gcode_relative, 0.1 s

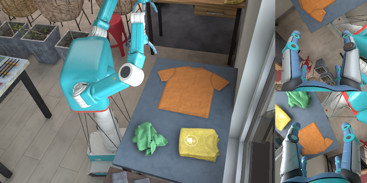R 354 -32 445, 0 0 -100, 0 100 0, 126, tips 0 -73 123, 72 0 123, 0 72 123, -72 0 123. L 363 318 488, 0 0 -100, 0 -100 0, 126, tips 0 73 123, 73 0 123, 0 -73 123, -73 0 123. Base. Camera 485 -1148 1369, -12 66 -74, 99 4 -12

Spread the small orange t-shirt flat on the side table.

T1 G91 G1 X0.0 Y-0.2 Z-1.4
T2 G91 G1 X-0.3 Y-0.1 Z-1.9
